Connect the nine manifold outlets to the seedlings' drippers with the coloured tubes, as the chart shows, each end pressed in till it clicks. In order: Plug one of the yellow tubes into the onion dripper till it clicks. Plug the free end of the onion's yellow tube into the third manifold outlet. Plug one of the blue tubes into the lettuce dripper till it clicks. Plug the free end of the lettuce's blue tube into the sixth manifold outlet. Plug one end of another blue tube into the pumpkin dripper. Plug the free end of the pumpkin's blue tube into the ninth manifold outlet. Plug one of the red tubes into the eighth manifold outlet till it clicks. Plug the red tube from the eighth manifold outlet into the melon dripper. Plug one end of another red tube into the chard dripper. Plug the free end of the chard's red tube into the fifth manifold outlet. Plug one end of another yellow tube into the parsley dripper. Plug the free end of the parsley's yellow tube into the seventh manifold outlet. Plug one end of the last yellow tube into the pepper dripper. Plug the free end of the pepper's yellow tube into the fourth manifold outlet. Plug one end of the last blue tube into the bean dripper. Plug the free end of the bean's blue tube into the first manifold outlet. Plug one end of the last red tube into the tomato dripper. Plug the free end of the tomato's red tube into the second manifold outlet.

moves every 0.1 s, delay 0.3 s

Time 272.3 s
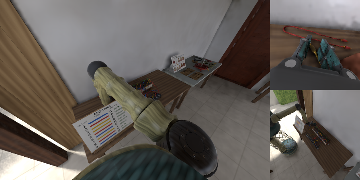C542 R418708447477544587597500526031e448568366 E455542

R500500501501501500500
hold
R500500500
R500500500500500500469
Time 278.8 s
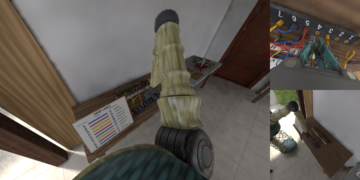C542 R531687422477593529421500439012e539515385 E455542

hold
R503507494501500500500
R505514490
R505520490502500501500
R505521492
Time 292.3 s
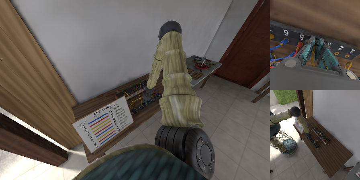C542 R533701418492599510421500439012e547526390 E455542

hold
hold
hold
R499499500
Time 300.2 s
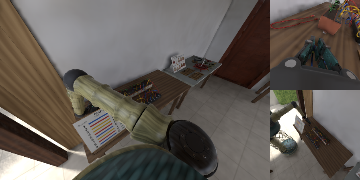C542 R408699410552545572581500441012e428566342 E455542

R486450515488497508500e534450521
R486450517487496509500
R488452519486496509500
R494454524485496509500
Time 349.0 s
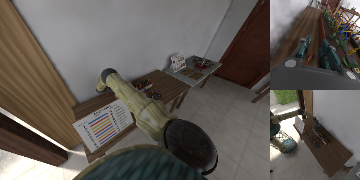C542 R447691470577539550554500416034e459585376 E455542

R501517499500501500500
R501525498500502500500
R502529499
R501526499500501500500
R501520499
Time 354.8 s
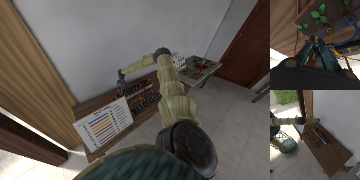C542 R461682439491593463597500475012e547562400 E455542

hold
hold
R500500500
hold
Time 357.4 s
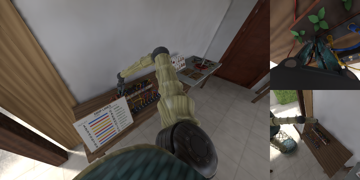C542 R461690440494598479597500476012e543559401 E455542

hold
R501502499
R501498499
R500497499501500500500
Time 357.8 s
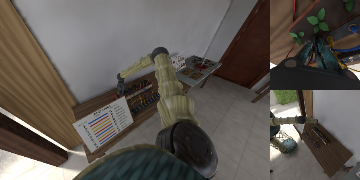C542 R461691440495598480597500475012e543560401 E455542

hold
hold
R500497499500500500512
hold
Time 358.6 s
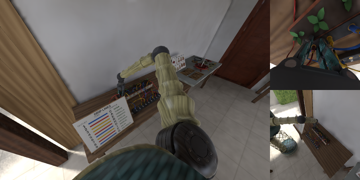C542 R461690439495598481597500475024e544558400 E455542

R501486503
R501477505
R502469506e510488497
R502466507e511488497
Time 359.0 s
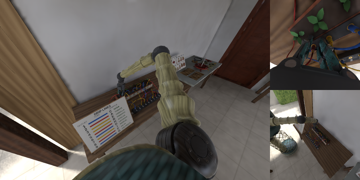C542 R462689439495598481597500475024e544558399 E455542

R502463509e510488497
R502461510
R499463513503501498532
R494466521509502497500
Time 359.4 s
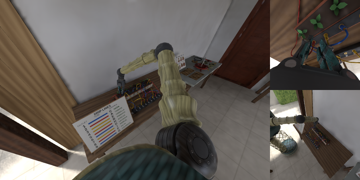C542 R462677442494598481597501475024e548552398 E455542

R486474531516504495500
R480484540522507492500e460476495
R475492545526509490500
R474498546529509489500
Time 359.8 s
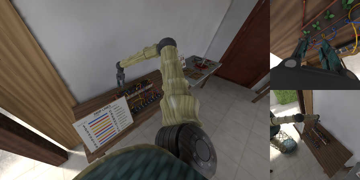C542 R462662449496599487597501474050e549544396 E455542

R477508538529508489500
R483523524527508488500e422500487
R488535512525508488500e422512486
R491543506524507488500e420524484
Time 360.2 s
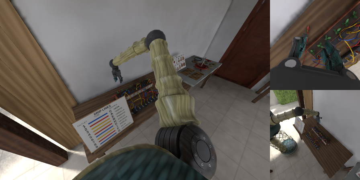C542 R453657468510597522593499462056e526535393 E455542

R492545503522506489500e425536484
R493544502519506489500
R495540501518506489500
R495538501517505489500
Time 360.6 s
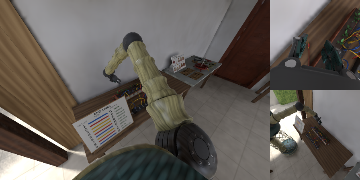C542 R447670476530579553587499452056e494540388 E455542

R495536501515504490500e461560486
R495533501513504491500e472560488
R497526500511504493500
R498518499508502495500
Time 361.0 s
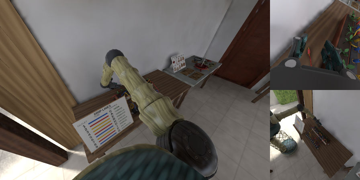C542 R445687478546557568583500444056e469561381 E455542

R499510499504501497500
hold
hold
hold
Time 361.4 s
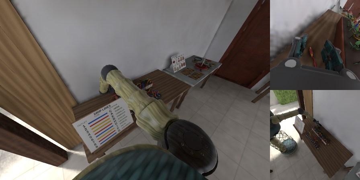C542 R443697478555541573580500440056e460581376 E455542

hold
hold
R502505501501499499479
R505510504501498499500
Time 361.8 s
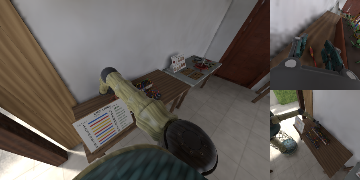C542 R443698478556540573580500439056e459583376 E455542

R505515504501498499500
R504515504
R503514501501499500500
R501510500
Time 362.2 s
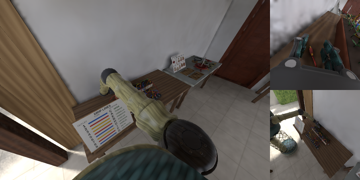C542 R444701479555539574580500440042e460586376 E455542

R499507500
R500505500
R500502500
hold
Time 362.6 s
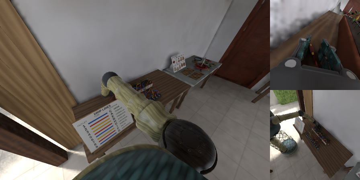C542 R445707480554537575581500442035e460592375 E455542

hold
R499501499
R498500500500499500500
hold
R499500499500500501465
hold
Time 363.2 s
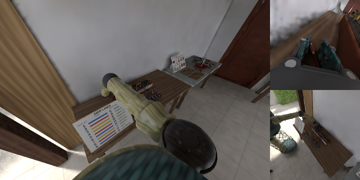C542 R445708480554537575581500442035e460594375 E455542

hold
hold
hold
R500497500
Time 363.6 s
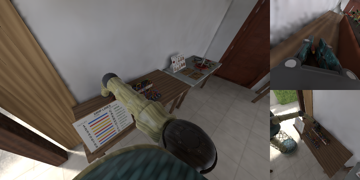C542 R445708480554537576581500442012e459593375 E455542

R499492500e502492502
R497484498499501501500e503483504
R496476495497504501500
R494467492496507503500
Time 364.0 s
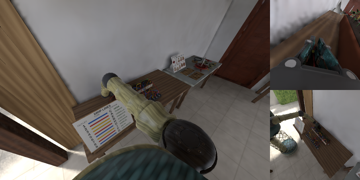C542 R445708480554538576581500442012e459593375 E455542

R491459490494509505500
R489453487493511506500e510455506
R487449484492514507500e513458507
R486448482491515508500
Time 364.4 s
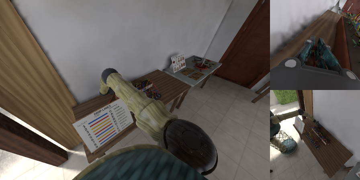C542 R443699478556541572579501438012e460583377 E455542

R487447481491516509500
R491448479492516510500
R496448476493516510500e523458505
R503450474493516510500
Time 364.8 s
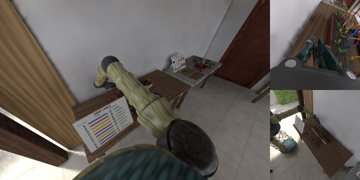C542 R438678472562555555566501425012e465563379 E455542

R508452471493516511500
R512454469494516511500
R516455468495515511500e543455502
R520457467495515511500e550457502
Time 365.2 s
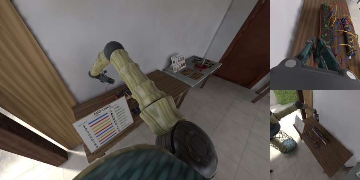C542 R436656462563569535547501412012e474544380 E455542

R524461466495516512500e554459501
R531469467496517513500e560463500
R538478469497517513500e566469500
R545487472497516512500e570476500
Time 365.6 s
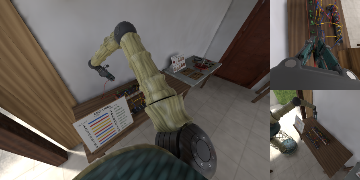C542 R442637448556581517527501404012e492523381 E455542

R549494475498515512500e572482499
R551500476499515512500e574487496
R551502476500515511500e574491493
R551503476501514511500e575495490
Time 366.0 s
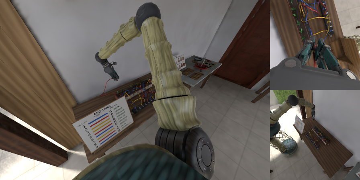C542 R458627435541591503504501400012e520509380 E455542

R551503476501514511500e575498487
R549505476502514510500e573501483
R547509476503514510500e560496478
R544517476503514511500e545488474
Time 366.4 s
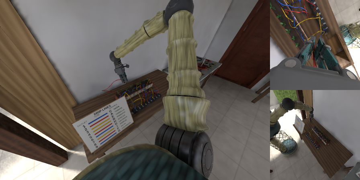C542 R480628425524597497482501402012e552504377 E455542

R540524476504515511500e539491476
R532533476505515510500e521492483
R526542478505514510500e487480489
R522547482506514509500e458474497
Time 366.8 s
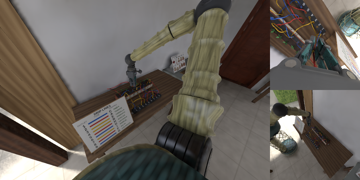C542 R500633414506600497462500407012e579502367 E455542

R518546484507514508500e443480505
R513536485506511507500e435486509
R509526489504507505500e423489509
R506522492503505504500e408494509
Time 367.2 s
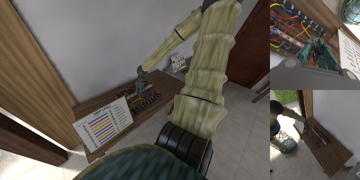C542 R513650405491599506442500418012e576495363 E455542

R504522492502505503500
R504524493503506504500e419517513
R505532495505508505500e437532521
R504539498506509505500e461542527
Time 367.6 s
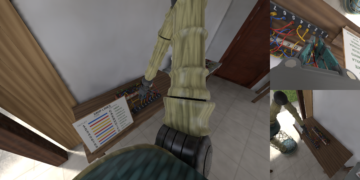C542 R518663401484598514432500426012e543490367 E455542

R498538506505508504500e476541525
R491531513504505503500e480534519
R485520516502503501500e487522512
R485510515e493512506
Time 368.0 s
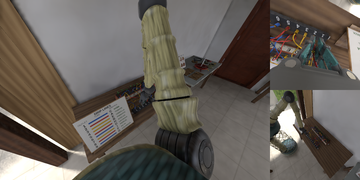C542 R520677399480595522424500435012e517503376 E455542

R488503513e498505502
R492501509
R496500505
hold
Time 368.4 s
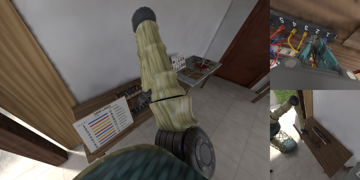C542 R515687405479594527421500439012e511513381 E455542

hold
hold
hold
hold
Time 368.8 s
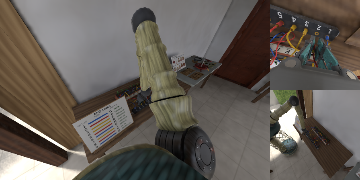C542 R513687408479594527421500439012e511514381 E455542

hold
hold
hold
hold
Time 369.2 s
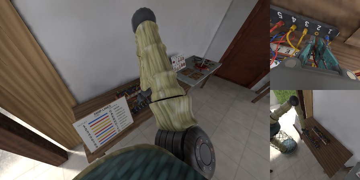C542 R513687408479594527421500439012e511514381 E455542

hold
R500500499
R502506496500500502500
R504513492500500503500
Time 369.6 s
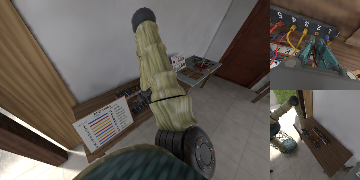C542 R513687408479594527421500439012e511514381 E455542

R506518491500500504500
R505519493500500504500
R503515495
R501508498
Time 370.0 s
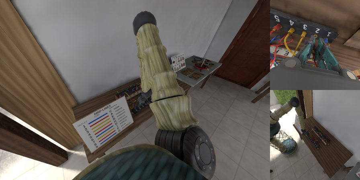C542 R514691406477594527421498439012e512517383 E455542

hold
R499500499
hold
hold
